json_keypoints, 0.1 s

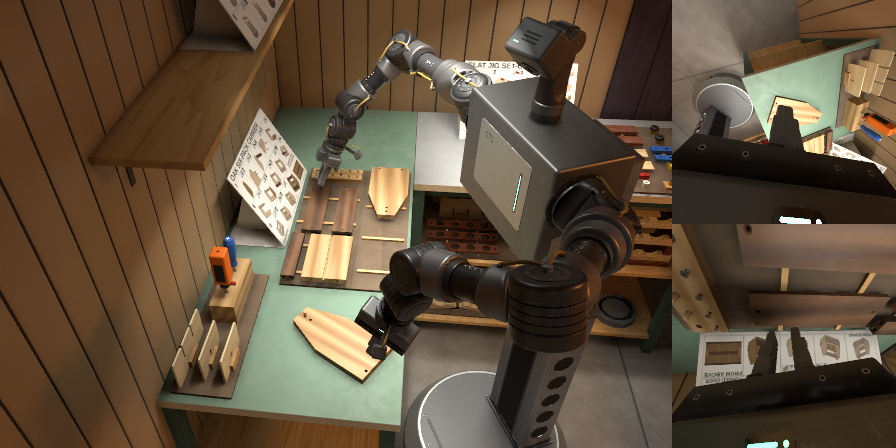R 385 -660 94, 37 -4 -93, 11 99 1, 20. L 500 224 310, 20 -23 -95, 63 -72 31, 0. Base. Camera 745 920 1264, -19 -74 -65, -96 27 -3
{"right": {"points": [340.6, -656.1, 205.0, 382.7, -680.3, 93.5, 387.3, -640.6, 93.8]}, "left": {"points": [475.5, 251.3, 423.7, 505.9, 216.4, 312.6, 493.3, 230.7, 306.4]}, "base": [0.0, 0.0, 0.000]}

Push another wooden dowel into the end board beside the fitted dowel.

{"right": {"points": [322.1, -705.5, 203.2, 360.1, -736.9, 91.9, 371.1, -698.5, 92.1]}, "left": {"points": [475.7, 251.5, 423.6, 506.0, 216.5, 312.4, 493.4, 230.9, 306.3]}}
